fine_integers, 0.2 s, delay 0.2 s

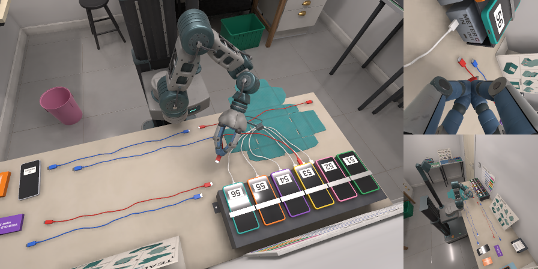R 470 125 947, 57 -51 -64, -13 -83 55, 0, tips 0 -9 158, 9 0 158, 0 9 159, -9 0 159. Base. Camera 779 -64 1668, -47 17 -86, 29 96 2
46952,12485,94655,24126,727,8119,0,0,-886,15787,880,0,15837,0,885,15884,-907,0,15866,0,0,0

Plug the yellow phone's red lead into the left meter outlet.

48250,18122,94697,24352,3566,9233,0,0,2157,13624,-3381,0,12094,0,-3553,12039,3372,0,12078,1,1,-2
